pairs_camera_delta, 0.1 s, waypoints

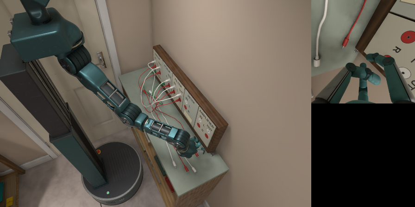R 234 237 994, 71 15 69, 57 -70 -43, 27, tips 0 30 107, 15 9 152, -15 9 153. Base. Camera 1864, -2 -64 -77

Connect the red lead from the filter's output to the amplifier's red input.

position x=-13 y=+6 z=+2 rotation rx=+0.2 ry=+7.0 rz=+8.5 grip=+1 thumb thumb_x=+0 thumb_y=+0 thumb_z=-1 index index_x=-1 index_y=+0 index_z=+0 middle middle_x=+0 middle_y=+0 middle_z=+0 | base forward=+0 left=+0 turn_left=+0.0
